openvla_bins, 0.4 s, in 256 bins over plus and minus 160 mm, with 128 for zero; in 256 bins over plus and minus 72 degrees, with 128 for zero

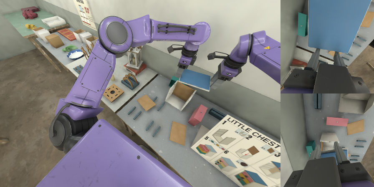R 402 -56 511, 1 58 82, -44 74 -51, 44. L 232 -125 559, -1 57 82, -44 74 -51, 45. Base. Camera 688, 0 -58 -81

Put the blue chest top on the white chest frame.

121 144 150 127 134 135 118 128 135 157 128 134 136 120 128 128 128
